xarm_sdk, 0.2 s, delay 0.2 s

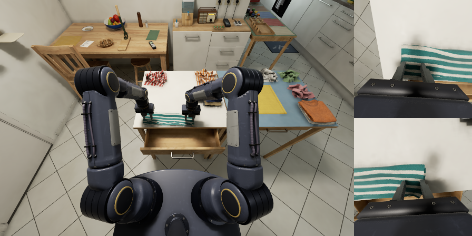R 526 -85 847, 0 1 -100, -3 -100 -1, 39. L 537 198 847, -1 0 -100, -4 -100 0, 40. Base. Head 0 56. Camera 45 0 1572, 56 0 -83, 0 -100 0
right.set_servo_cartesian([525.8, -85.0, 846.7, -179.6, -0.2, -1.6])
right.set_gripper_position(298)
left.set_servo_cartesian([537.3, 197.8, 846.6, 179.8, 0.3, -2.0])
left.set_gripper_position(310)
base.move(0.0, 0.0, 0.0)
head.move(-0.1, 56.1)

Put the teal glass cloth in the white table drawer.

right.set_servo_cartesian([526.4, -84.5, 843.2, -179.6, -0.2, -1.6])
left.set_servo_cartesian([537.0, 197.8, 842.7, 179.8, 0.3, -2.0])
base.move(0.2, -0.1, 0.0)
